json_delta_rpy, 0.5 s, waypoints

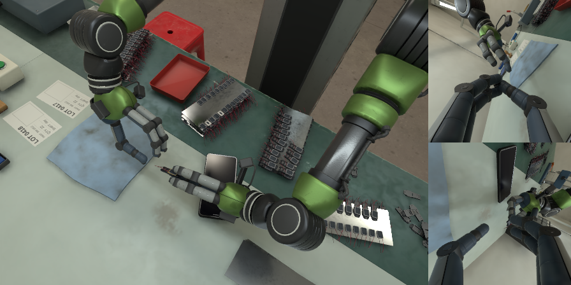R 433 -92 102, 15 83 -54, -38 55 74, 36, tips 0 -27 145, 12 26 147, -12 26 147. L 439 -14 97, 22 -98 0, -40 -9 -91, 0, tips 0 6 144, 12 -5 145, -12 -1 144. Camera 637 151 621, -49 -25 -84, -56 82 9

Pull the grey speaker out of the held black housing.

{"right": {"position": {"x": -2.5, "y": 4.6, "z": 0.4}, "rotation": {"roll": -1.7, "pitch": -2.3, "yaw": 2.5}, "grip": 0.29, "thumb": {"thumb_x": 0.0, "thumb_y": -0.3, "thumb_z": 0.1}, "index": {"index_x": 0.0, "index_y": 0.4, "index_z": 0.1}, "middle": {"middle_x": 0.0, "middle_y": 0.4, "middle_z": 0.1}}, "left": {"position": {"x": -0.4, "y": -0.4, "z": -0.7}, "rotation": {"roll": 1.3, "pitch": -5.5, "yaw": -7.6}, "thumb": {"thumb_x": 0.0, "thumb_y": -8.2, "thumb_z": -3.5}, "index": {"index_x": 0.0, "index_y": 13.2, "index_z": -6.4}, "middle": {"middle_x": 0.0, "middle_y": 6.0, "middle_z": -3.0}}}
